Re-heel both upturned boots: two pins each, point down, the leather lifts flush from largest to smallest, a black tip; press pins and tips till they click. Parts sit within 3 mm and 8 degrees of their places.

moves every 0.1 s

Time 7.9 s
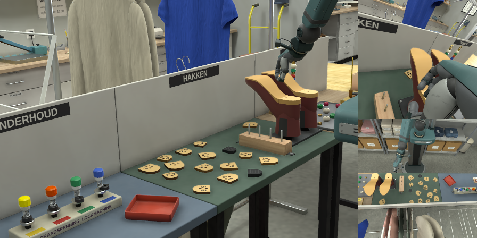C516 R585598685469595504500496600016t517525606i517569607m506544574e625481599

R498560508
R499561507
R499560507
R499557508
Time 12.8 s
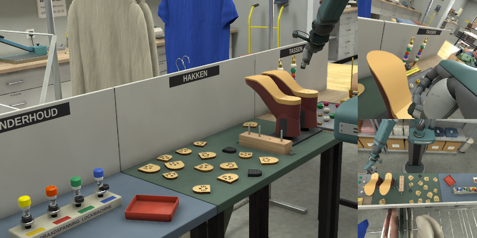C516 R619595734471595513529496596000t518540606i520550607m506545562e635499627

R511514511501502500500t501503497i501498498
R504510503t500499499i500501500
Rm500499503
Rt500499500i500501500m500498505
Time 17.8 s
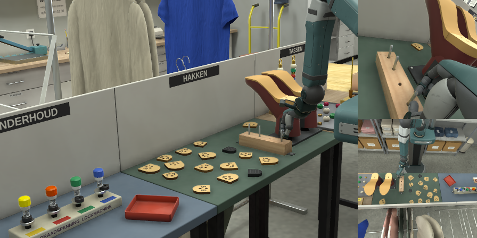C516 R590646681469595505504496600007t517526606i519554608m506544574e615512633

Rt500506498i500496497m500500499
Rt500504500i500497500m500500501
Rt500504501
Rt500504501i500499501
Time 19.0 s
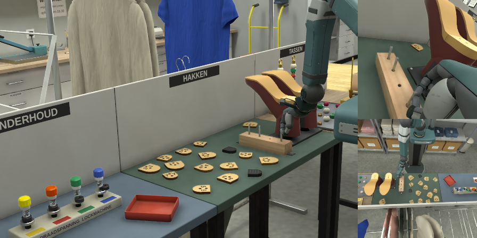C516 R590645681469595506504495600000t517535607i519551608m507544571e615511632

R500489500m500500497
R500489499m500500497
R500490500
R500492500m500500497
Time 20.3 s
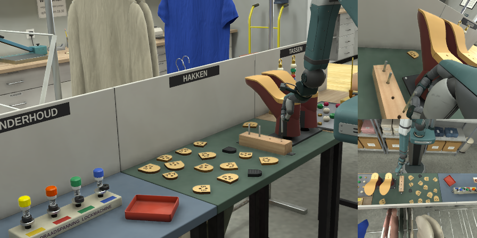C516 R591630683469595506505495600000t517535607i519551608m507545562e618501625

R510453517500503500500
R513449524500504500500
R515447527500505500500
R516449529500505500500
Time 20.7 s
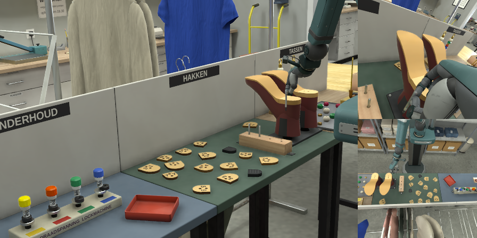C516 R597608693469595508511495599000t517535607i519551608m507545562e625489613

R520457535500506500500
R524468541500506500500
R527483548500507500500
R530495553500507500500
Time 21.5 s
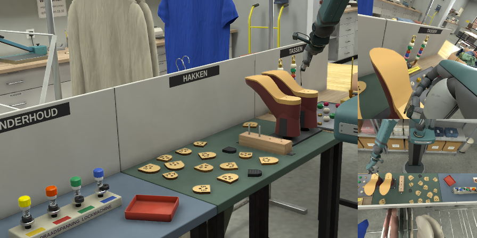C516 R620597734472595513530496595000t517535607i519550608m507545562e634497625

R518510529501503500500t503518489i504484487
R509515513t503520487i504483485
R503510504t503518489i504484487
Rt502514491i503487490m500501499
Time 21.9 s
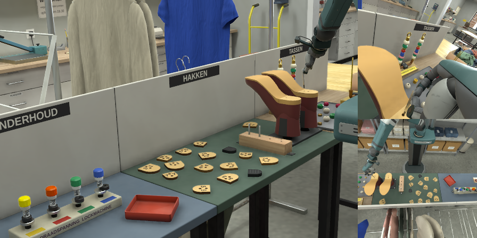C516 R623601740472595514532495595000t517535607i519550608m507545562e636504631

R501501499500500500500t501510494i502491493
Rt501509495i502491494
hold
R500500500501501501500m500500501
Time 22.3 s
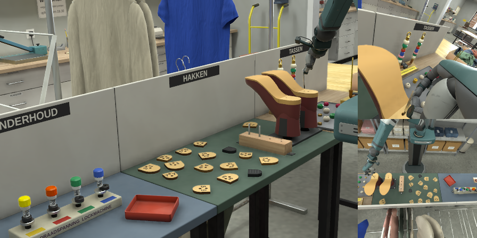C516 R623601740472595514532495595000t517535607i519550608m507546562e636504631

R501501500501502502500
R502503499502504503500
R503505498502505505500
R503505498502505505500
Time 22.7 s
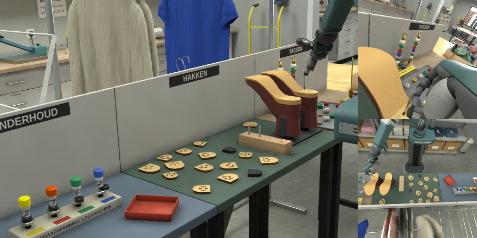C516 R624603739468593518538495592000t517535607i519550608m507546562e636504631

R503505499502504504500
R502504501502503502500
R501505501
R501506501
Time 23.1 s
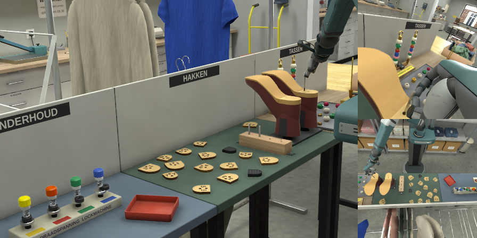C516 R625605740466592521541494591000t517535607i519550608m507546562e636505631

R500507500
R500508500
R500509500t502511494i503489492m500499500
R500507500t502513493i503488491
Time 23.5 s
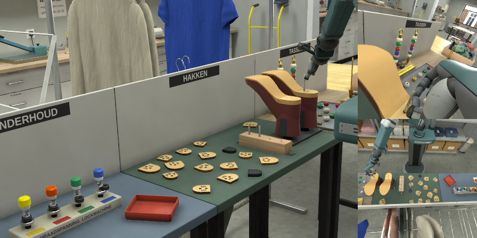C516 R625607740466591522541494591000t518535607i519550608m507546562e636506633

Rt502515491i503486489
Rt502517490i504485488
Rt502519488i504483486
R500504500499500500500t502515491i503486490
R500502500t501505497i501495497
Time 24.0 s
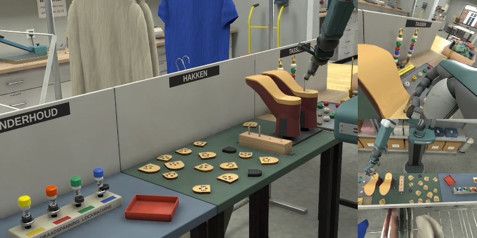C516 R625607740466591521541494591000t518535607i519550608m507545562e636507633

R500500500t500499500i500501500
Rt500496500i500503500
R500499500t500494501i499506501
R500491500t499489499i498519500m500499505
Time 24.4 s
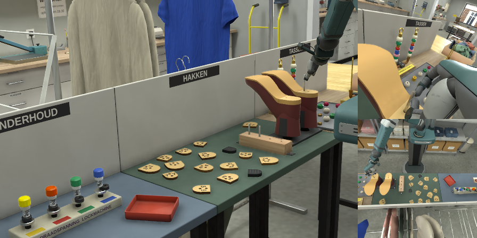C516 R625607740466592521541495591004t518531607i519554608m507545562e636506633

R500483500t499492500i498516500m500499506
R500478499t500496499m499501507
R500476499500499499500m499500506
R499479498499496497500t500501500m500500505
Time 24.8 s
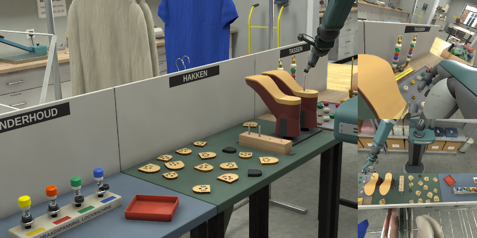C516 R625597740467592521540494591016t517525606i517569608m506544571e637502629

R498484496497493493500m500499504
R497491493496487488500
R497497490495483485500
R497499490496483485500
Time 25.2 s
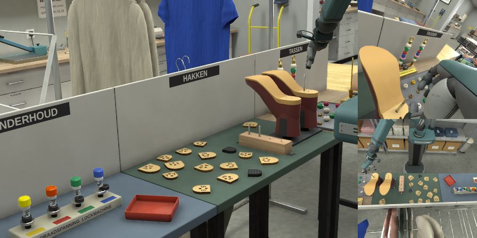C516 R624594736481598509520494598016t517525606i517569608m506543574e636499627

R497499491497485488500
R498500494498490492500
R499500497499494495500
R499500498
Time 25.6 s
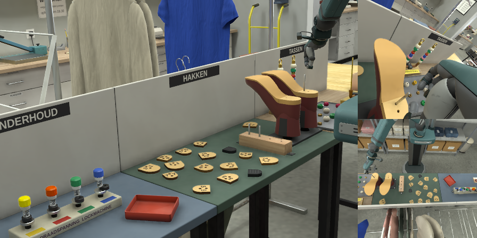C516 R624594733491599505505495600016t517525606i517569608m506543574e635498626

hold
hold
hold
Ri503494502
Ri503493503
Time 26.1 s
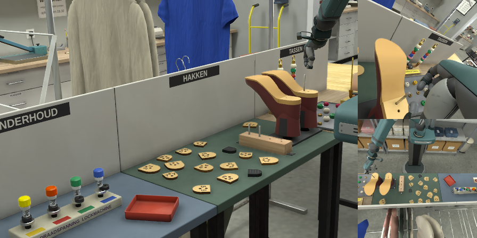C516 R624594733491599505506495600014t517525606i519566609m506543574e635498626

Ri503492502
Ri501492502
Ri501492501
Ri500495502
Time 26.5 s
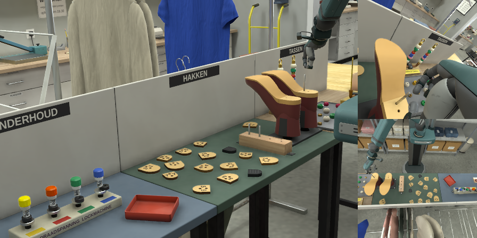C516 R624594733491599505506495600009t517526606i521556612m506543574e635498626

Ri500499503
Ri500502504
Ri500503504
Ri500504504
Ri500504504
Ri500504503
R500501500i500504503
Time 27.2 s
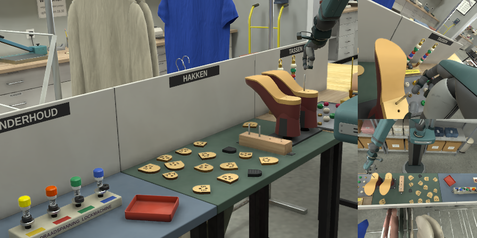C516 R624594733491599505506495600012t517526606i521562620m506543574e635498626

R500505501i500504503
R501509501i500504503
R501509501i500505503
R500507500i500505502
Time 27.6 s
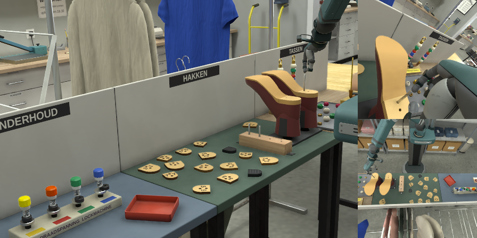C516 R624597734491599505506495600015t517526606i521567623m506543574e635500627

R500505500i500504502
R500505500
R500507500i500502501
R500510500i501502501
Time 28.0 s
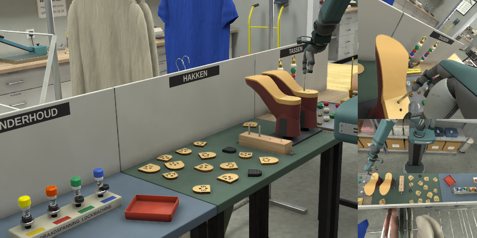C516 R624598734491599506506494600016t517526606i521570625m506543574e635500628

R500512500i501503501
R500513499i501504501
R500514499i500506502
Ri500507502
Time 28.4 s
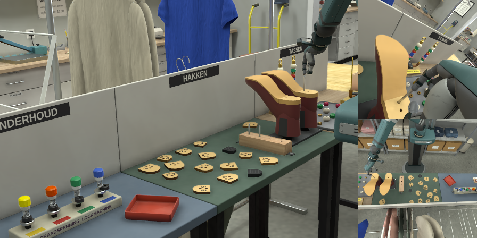C516 R624599734491599508506493600016t517526606i522570625m506543574e635501628

Ri499507502
Ri499508501
Ri499509501
Ri500510501
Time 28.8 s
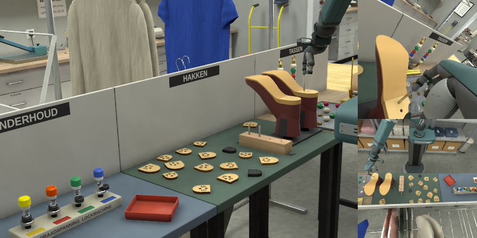C516 R624599734491599508506492600017t517526606i521571625m506543574e635501628

R501513500i496513497
R501508500i495506482
R501502500
R501486501i499497487
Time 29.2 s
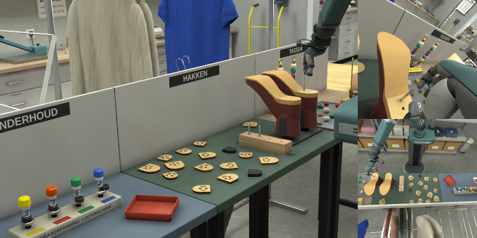C516 R624601734491599506506495600019t517526606i516576611m506543574e635501628

R499475497i501493496
R489472491500500501500t500502500i500499499
R478474484500500503500t501508498i501496498m500500498
R465488474500500505500t500499500i500498500m500500501
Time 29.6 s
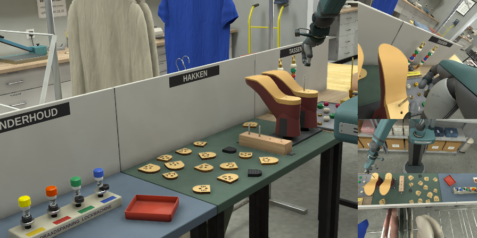C516 R619590730489599506506495600016t517528606i517573607m506544573e634495622

R457505467500499506500t500503498i501491498m500500499
R452514465500499507500t501508497i502487496m500500497
R451515465500499507500t500499500i500499500m500500501
R452515464499498507500t500495502i499504502
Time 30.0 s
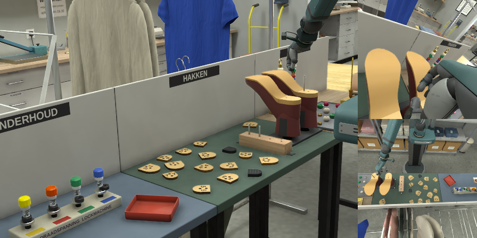C516 R600594716479598506505495600005t518533604i518563604m506543571e628490616

R452516465500497507500m500500502
R453521467500497506500m500500501
R458528470499497506500i500500501
R470542479499497503500
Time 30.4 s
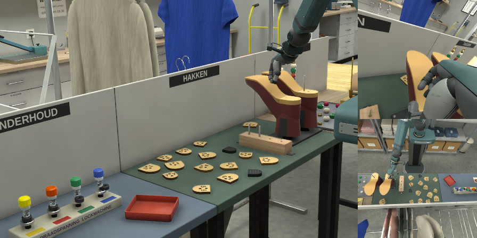C516 R582601703471596505501495600015t517526606i517569607m506543574e620490614

R483553488500497501500
R490557494
R494554496
R497546497500499500500
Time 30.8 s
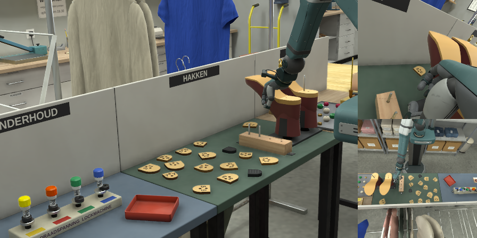C516 R575626698469595503498496600015t517526606i517568608m506543574e613503625

R498537498
R499527500
R500518500
R501509500
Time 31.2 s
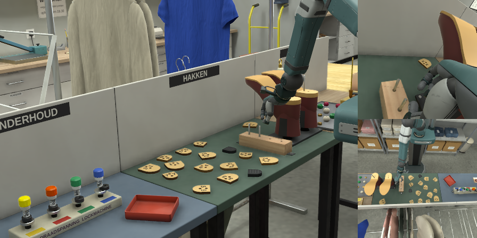C516 R575639698469595503497496600015t517526606i517568608m506543574e611512631

hold
hold
hold
R496503500t500505500i500495500
R492507500500499500500
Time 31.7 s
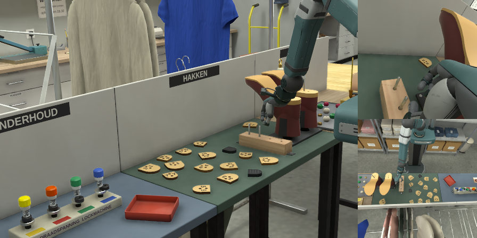C516 R574640698469595503497496600014t517526606i517568608m506543574e610513631

R493511500i500495500
R496513499500499500500i501495500
R498511499t500501500i501495500
R500509500t500497500i501495500
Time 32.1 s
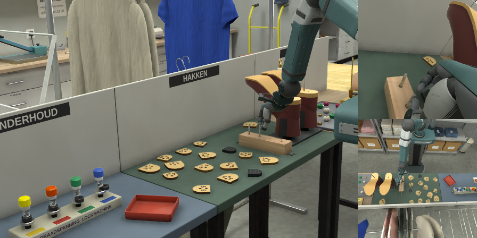C516 R572645697469595503496496600006t517531606i518561608m506543574e608517633

R500506500t500496500i501495500
Ri500495500
Ri500495500
Ri500495499
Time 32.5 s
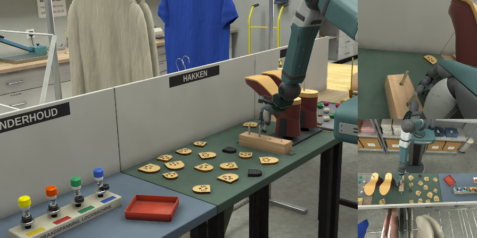C516 R572646698469595503496496600007t517527606i519555608m506543574e608519634

Rt500503499i500498498
Rt501509497i502493495m500500498
Rt500505500i500498500m500501500
Rt500504501
